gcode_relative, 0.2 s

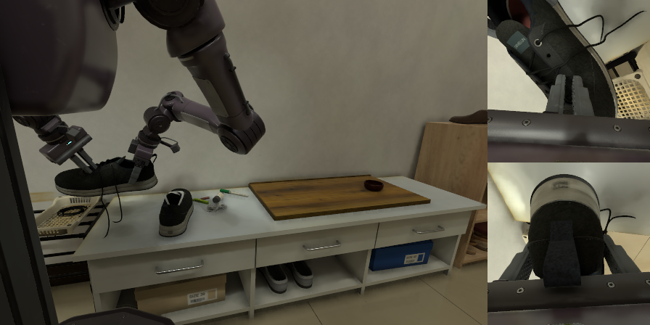R 489 -74 568, 24 42 -88, -97 0 -26, 81. L 456 46 604, 44 -34 -83, -59 59 -55, 9. Base. Camera -331 -235 808, 93 -25 -25, -25 -97 2

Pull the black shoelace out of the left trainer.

T1 G91 G1 X0.0 Y0.0 Z0.0 A0.0 B0.0 C0.0 S71.4
T2 G91 G1 X1.6 Y-2.1 Z-3.3 A0.1 B0.1 C0.0 S5.8
